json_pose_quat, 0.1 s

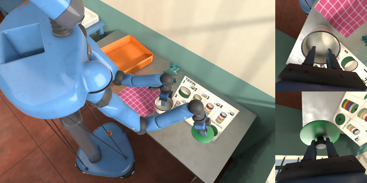R 558 -445 332, 32 -30 -90, 67 74 0, 32. L 472 -153 263, 3 -5 -100, 69 73 -1, 36. Base. Camera 57 -686 1298, 23 53 -81, 92 -40 -1
{"right": {"position": [0.558, -0.445, 0.332], "rotation": [0.209, 0.351, 0.909, -0.082], "gripper": 0.032}, "left": {"position": [0.472, -0.153, 0.263], "rotation": [0.025, 0.369, 0.929, -0.016], "gripper": 0.036}, "base": [0.000, 0.000, 0.000]}

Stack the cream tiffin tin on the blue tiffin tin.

{"right": {"position": [0.557, -0.441, 0.330], "rotation": [0.208, 0.355, 0.908, -0.082], "gripper": 0.000}, "left": {"position": [0.474, -0.153, 0.286], "rotation": [0.064, 0.368, 0.927, -0.030], "gripper": 0.039}}
